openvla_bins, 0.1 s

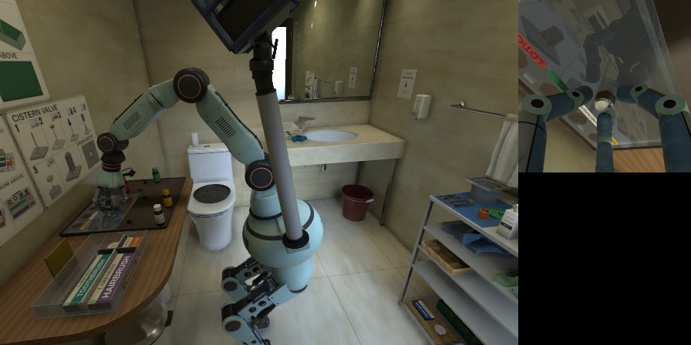R -567 126 929, -24 92 30, 58 39 -72, 29, tips 0 -23 147, 20 12 147, -19 11 147. Base. Camera 516, -2 -91 -41

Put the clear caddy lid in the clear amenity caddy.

128 128 128 128 128 128 36 128 130 128 126 127 128 129 127 129 128 128 128
